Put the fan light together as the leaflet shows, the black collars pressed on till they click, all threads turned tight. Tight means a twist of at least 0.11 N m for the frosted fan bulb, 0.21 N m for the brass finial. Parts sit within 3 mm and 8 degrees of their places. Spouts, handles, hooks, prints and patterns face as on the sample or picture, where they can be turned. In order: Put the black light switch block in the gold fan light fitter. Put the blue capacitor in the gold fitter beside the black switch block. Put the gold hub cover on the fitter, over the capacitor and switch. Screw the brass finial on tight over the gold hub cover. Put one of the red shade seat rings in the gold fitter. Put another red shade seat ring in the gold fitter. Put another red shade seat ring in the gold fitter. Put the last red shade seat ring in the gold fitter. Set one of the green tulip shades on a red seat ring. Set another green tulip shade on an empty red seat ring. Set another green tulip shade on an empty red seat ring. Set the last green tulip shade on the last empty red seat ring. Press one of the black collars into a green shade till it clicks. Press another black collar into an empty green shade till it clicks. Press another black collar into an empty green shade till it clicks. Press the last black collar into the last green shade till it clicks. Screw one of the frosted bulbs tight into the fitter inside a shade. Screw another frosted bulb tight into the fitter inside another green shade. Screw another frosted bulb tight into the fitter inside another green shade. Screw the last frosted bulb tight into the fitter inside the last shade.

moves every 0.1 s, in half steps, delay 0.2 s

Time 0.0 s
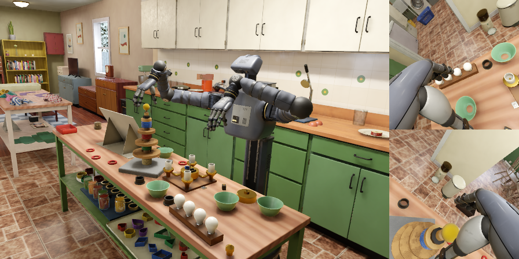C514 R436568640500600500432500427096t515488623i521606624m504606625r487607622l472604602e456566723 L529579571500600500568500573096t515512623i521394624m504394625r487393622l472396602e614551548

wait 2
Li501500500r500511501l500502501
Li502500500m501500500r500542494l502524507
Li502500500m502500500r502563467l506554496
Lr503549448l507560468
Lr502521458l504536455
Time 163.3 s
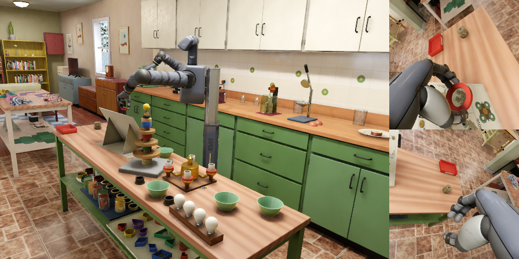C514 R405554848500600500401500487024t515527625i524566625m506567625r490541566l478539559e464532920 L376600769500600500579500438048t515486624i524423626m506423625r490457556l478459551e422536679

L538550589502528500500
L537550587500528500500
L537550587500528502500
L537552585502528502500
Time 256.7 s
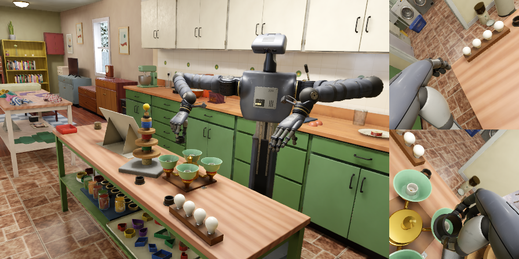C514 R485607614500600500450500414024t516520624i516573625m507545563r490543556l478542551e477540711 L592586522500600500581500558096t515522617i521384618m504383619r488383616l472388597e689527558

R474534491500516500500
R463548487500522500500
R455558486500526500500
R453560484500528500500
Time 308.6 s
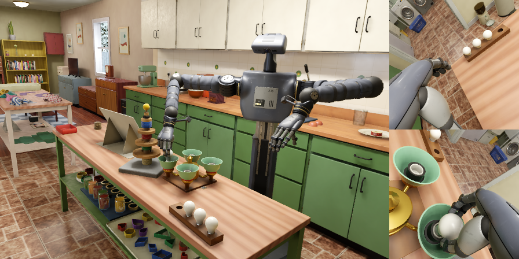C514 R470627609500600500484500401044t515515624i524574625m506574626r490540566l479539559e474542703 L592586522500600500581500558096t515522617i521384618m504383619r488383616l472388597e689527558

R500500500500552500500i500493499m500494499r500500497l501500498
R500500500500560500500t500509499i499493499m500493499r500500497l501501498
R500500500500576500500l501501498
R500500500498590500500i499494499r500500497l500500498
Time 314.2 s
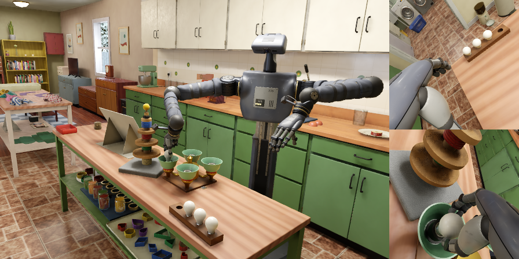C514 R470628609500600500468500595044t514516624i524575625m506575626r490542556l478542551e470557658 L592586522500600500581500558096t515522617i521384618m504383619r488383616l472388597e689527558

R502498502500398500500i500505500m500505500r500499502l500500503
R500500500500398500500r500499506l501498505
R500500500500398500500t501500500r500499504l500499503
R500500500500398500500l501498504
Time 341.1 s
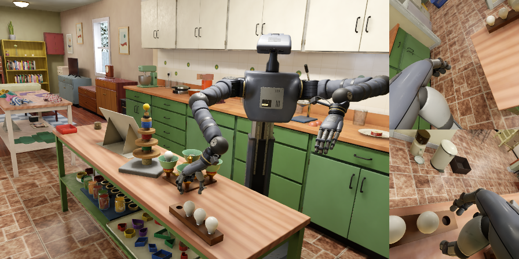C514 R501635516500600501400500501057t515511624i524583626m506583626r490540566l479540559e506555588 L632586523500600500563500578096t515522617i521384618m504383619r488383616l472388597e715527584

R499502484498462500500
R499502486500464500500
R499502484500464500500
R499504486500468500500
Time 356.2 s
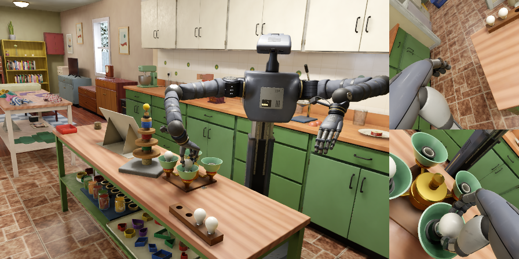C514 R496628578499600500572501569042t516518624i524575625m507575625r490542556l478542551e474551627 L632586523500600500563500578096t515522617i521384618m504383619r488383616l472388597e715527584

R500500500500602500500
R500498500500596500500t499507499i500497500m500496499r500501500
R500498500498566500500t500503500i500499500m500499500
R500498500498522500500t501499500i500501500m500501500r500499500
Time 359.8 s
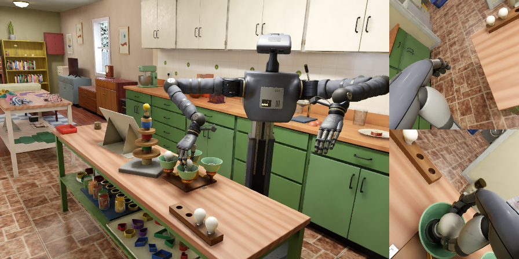C514 R496628578500600500443500418042t515518624i523575625m507575625r490540564l479539558e469545660 L632585523500600500563500578096t515522617i521384618m504383619r488383616l472388597e715527584

R500500500500604500500r500500497l500500498
R500500500502604502500t501509499r500500497l500500498
R500500500502604500500
R500500500502604500500r500501497l500501498
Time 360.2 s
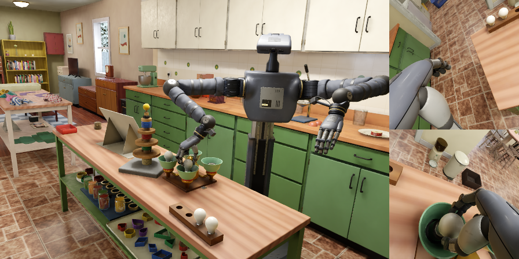C514 R496628578501600499403500475042t514518624i524574625m507575625r491540560l479539554e470546640 L632586523500600500563500578096t515522617i521384618m504383619r488383616l472388597e715527584

R500500500502604500500
R502500500502604500500t502511498l500501498e522508449
R502500500500604502500r499501499l500501499
R500500500500602502500
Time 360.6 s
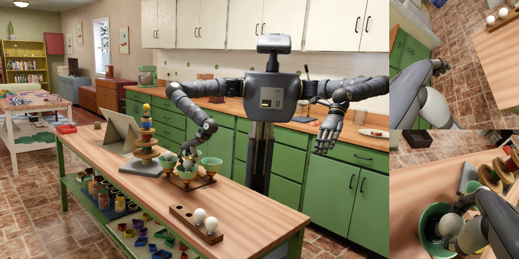C514 R496629578501600500413500550041t514518624i524574625m507575626r491541557l479541552e475548624 L632586523500600500563500578096t515522617i521384618m504383619r488383616l472388597e715527584

R500500502500602500500
R500500502500602500500t502510499r500501499
R500500500500602500500
R500500500500604500500
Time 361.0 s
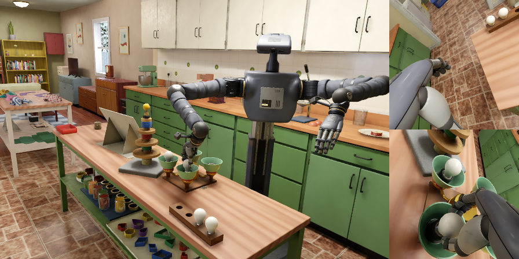C514 R496629578500600500472500596041t515518624i524575625m507575626r490542557l478541551e477550619 L632586523500600500563500578096t515522617i521384618m504383619r488383616l472388597e715527584

R500500502500604500500e487500529
R500500502500602500500
R500500500498602500500
R500500500498602500500
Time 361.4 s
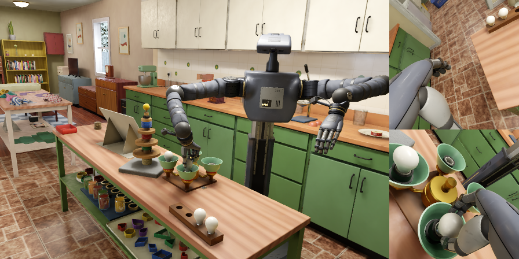C514 R496629578500600501546500589041t516518624i524575625m507575626r490542556l478541551e476552623 L632585523500600500563500578096t515522617i521384618m504383619r488383616l472388597e715527584

R500500502500602500500
R500500502500602498500
R500500500500602498500
R500500500498602500500t500510498
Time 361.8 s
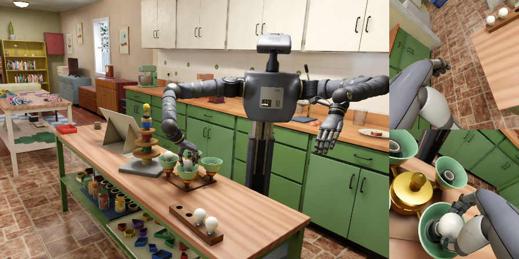C514 R496629578500600501594500533041t516518625i524575625m507575626r490542556l478541551e472551635 L632586523500600500563500578096t515522617i521384618m504383619r488383616l472388597e715527584

R502500502498596500500t500508499i499496500m499496499
R502498502500566500500t500503500i500499500m500499500
R500500500500522500500t500499500i500501500m500501500
R500500498500466500500t501498500i500502500m501502500
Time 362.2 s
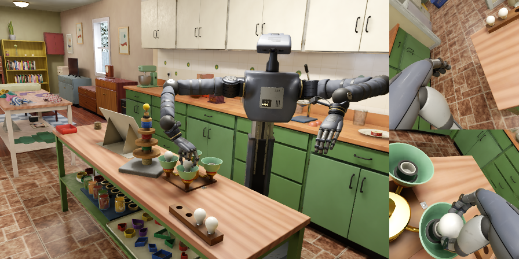C514 R496629578500600500593500463042t515518624i524575626m506575626r490542556l478541551e469547652 L632585523500600500563500578096t515522617i521384618m504383619r488383616l472388597e715527584

R502500500500422500500t501497500i500503500m500503500
R502500500500400500500t500496500i500504500m500504500e509518416
R500500498500396500500t500496500i500504500m500504500r500500503l500499502
R500498498500396500500t499498500r500499504l500498505
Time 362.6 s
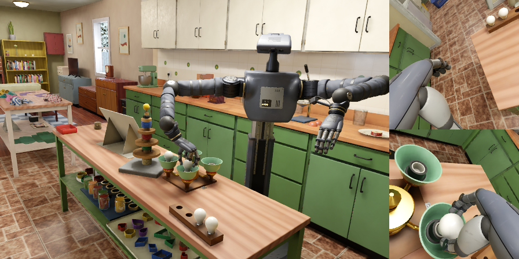C514 R496629578500600500600500494048t516515625i524578626m507578626r490542556l478541551e469548649 L632585523500600500563500578096t515522617i521384618m504383619r488383616l472388597e715527584

R500500500500396500500r500500505l500499504
R500500500500396500500r500499505e521502431
R500500500502396502500r500500503l500500502
R500498500502398502500r500500502
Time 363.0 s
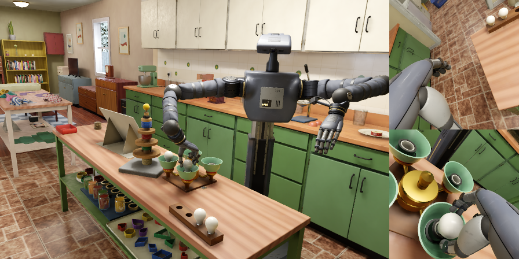C514 R496629578501600499577500564054t515512625i524581626m507581626r490542561l478540555e472551632 L632586523500600500563500578096t515522617i521384618m504383619r488383616l472388597e715527584

R500498500502398502500r500500502
R500500500500396500500l501500502
R500500500500396500500
R500500502500398502500r500499501
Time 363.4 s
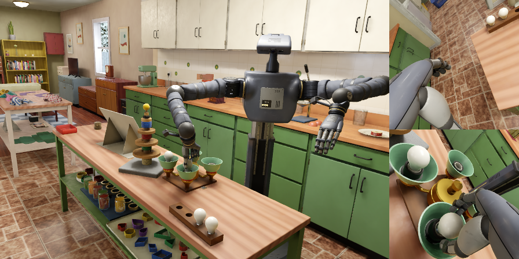C514 R496629578500600500512500599054t515512625i524581626m507581626r490541564l478540557e476551621 L632586523500600500563500578096t515522617i521384618m504383619r488383616l472388597e715528584

R500500500500400502500l500499501e500486498
R500500500500400500500r500499501
R500498500500398500500
R500500502500398500500
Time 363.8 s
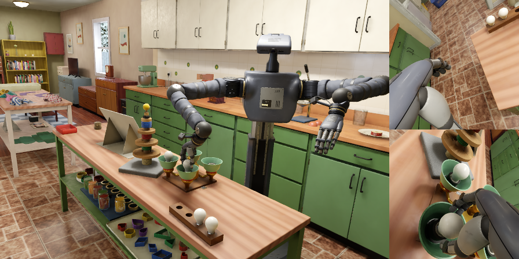C514 R496629578500600500440500580054t515512625i524581626m507581626r490540566l479539559e477550619 L632585523500600500563500578096t515522617i521384618m504383619r488383616l472388597e715527584

R500500500500398500500
R500500500500398500500
R500498500500398500500
R500500500498400500500
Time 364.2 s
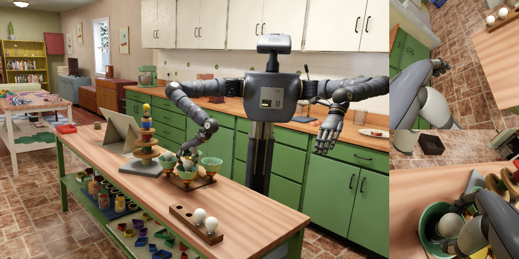C514 R496629578500600500401500517054t515512625i524581626m507581626r490540566l478539559e474548626 L632586523500600500563500578096t515522617i521384618m504383619r488383616l472388597e715527584

R500500502498406500500t500504500i500496500m499495500
R500500502500436500500t500505500i500495500m499494500
R500500500500470500500t500505500i500495500m500494500
Rt500504500i500495500m500494500
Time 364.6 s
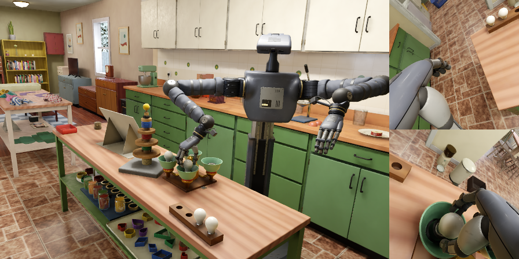C514 R496629578500600500414500450049t515514625i524579626m506578626r490540566l478539559e470546643 L632585523500600500563500578096t515522617i521384618m504383619r488383616l472388597e715527584

Rt500504500i500499500m500499499
R500500500t500502500i499499500m500498499
Rt501506499i499497499m500496498r500500498l501501499
R500500500500506500500t501510498i499494499m500493498r500500497l501500497
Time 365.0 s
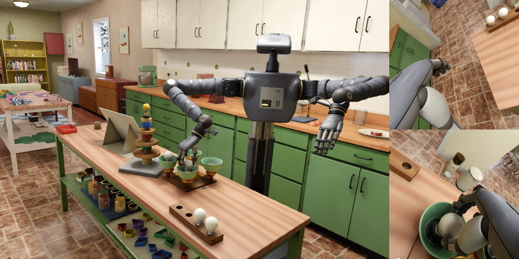C514 R496629578500600501417500444043t515517625i524576626m506575626r490540566l478539559e469546647 L632586523500600500563500578096t515522617i521384618m504383619r488383616l472388597e715527584

R500500500500542500500r500500497l501500497e506498452
R500500500500582500500t501510499m500493499r500500497l501500497
R500498498500600502500r500500497
R500498500500604502500m500494499r500500497l500500498e525502413
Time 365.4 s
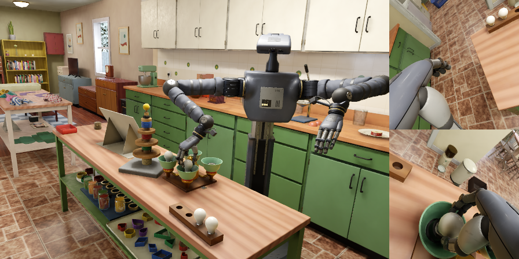C514 R496629578501600500408501462041t515518624i524575625m506575625r490540563l479539557e470546644 L632585523500600500563500578096t515522617i521384618m504383619r488383616l472388597e715527584

R500500500500604500500r500500497l500500498
R500500500502604500500
R500500500502604500500t501510498r500501497l500501498
R500500500500604500500
